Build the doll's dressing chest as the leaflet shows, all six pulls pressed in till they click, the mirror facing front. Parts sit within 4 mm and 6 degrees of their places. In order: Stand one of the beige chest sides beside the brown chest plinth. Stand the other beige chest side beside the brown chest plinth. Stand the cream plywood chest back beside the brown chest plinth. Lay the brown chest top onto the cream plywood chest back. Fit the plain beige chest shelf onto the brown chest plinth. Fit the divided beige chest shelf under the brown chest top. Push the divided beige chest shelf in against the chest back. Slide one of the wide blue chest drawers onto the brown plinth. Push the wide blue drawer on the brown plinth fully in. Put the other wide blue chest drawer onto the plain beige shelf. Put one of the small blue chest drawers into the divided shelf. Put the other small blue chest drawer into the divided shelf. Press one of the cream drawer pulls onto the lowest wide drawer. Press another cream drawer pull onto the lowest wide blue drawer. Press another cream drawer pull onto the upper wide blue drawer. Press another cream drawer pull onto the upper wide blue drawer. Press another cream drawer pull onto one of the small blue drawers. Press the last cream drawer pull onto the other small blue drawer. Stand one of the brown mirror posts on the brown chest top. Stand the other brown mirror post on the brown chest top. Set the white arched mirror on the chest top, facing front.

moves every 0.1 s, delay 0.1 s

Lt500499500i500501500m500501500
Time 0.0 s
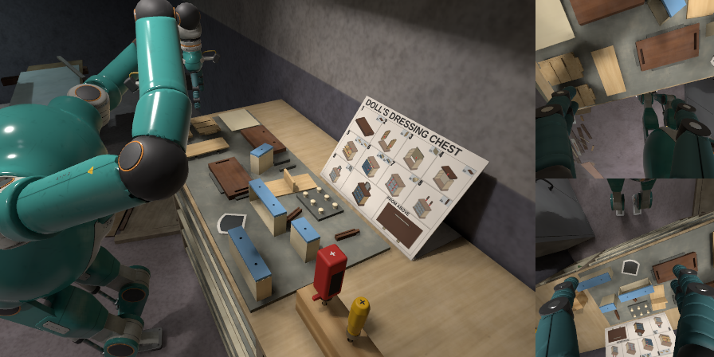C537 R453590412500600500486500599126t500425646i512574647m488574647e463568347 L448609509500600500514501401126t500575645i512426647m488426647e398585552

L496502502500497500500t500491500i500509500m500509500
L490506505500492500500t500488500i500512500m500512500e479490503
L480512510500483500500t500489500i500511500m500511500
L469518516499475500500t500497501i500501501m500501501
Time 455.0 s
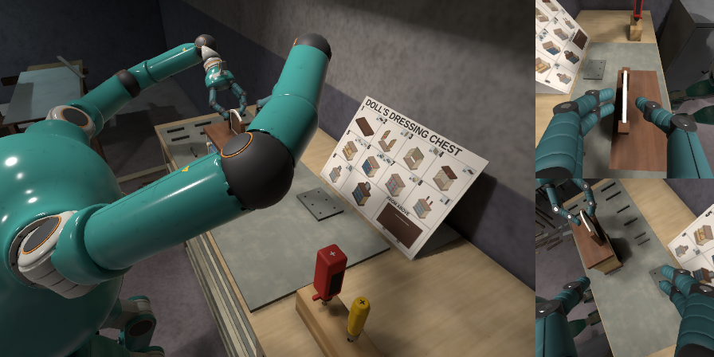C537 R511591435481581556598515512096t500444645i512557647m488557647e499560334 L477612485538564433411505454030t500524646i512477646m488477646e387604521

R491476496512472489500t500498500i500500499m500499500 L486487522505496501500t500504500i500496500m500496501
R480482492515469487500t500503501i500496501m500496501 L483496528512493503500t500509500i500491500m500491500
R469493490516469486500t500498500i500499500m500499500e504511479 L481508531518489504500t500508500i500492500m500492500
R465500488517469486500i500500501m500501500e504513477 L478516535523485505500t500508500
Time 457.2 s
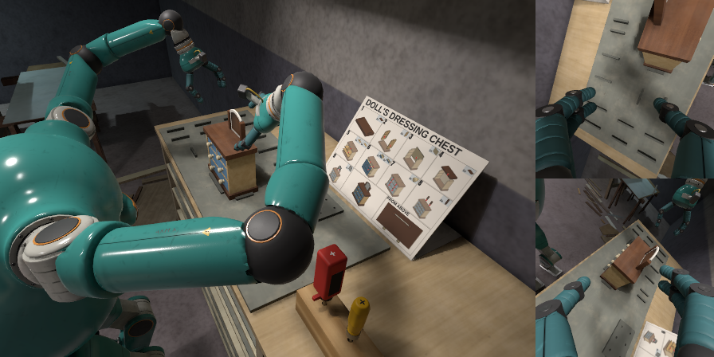C537 R491593428453561564537448577096t500443645i512556647m488556647e505577320 L454608526541591497431529434087t500553646i512449647m488449647e362583518

L490475520
L494484513
L497493506
L499498502
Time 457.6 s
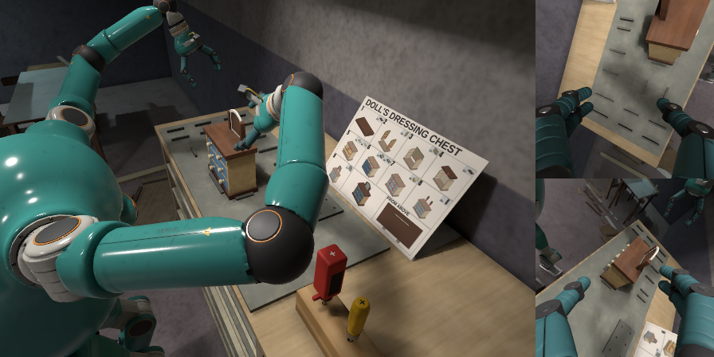C537 R491593428453561564537448577096t500443645i512556647m488556647e505577320 L451601533541591497431529434090t500554646i512447647m488447647e364584518

hold
hold
hold
hold
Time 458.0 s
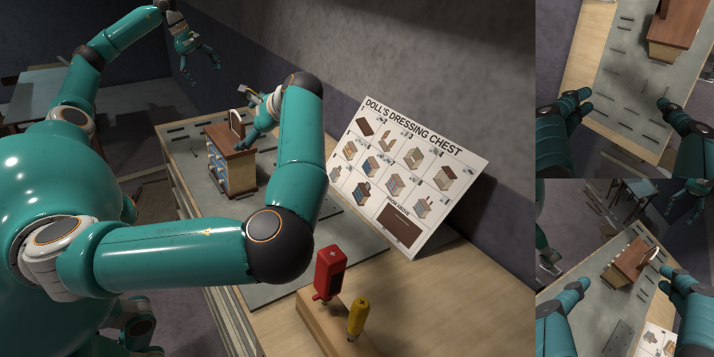C537 R491593428453561564537448577096t500443645i512556647m488556647e505577320 L451601533541591498431529434090t500554646i512447647m488447647e364584518

hold
hold
hold
hold
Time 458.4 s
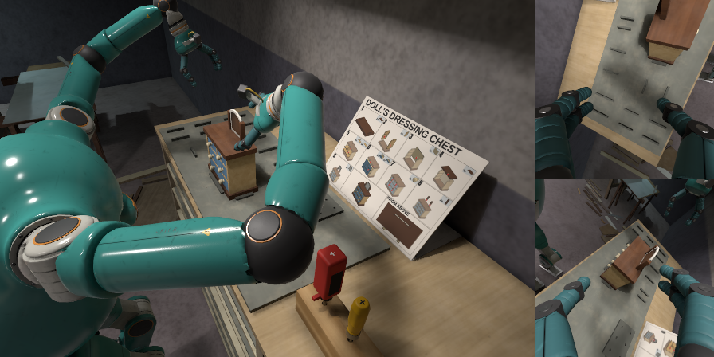C537 R491593428453561564537448577096t500443645i512556647m488556647e505577320 L451601533541591498431529434090t500554646i512447647m488447647e364584518

done
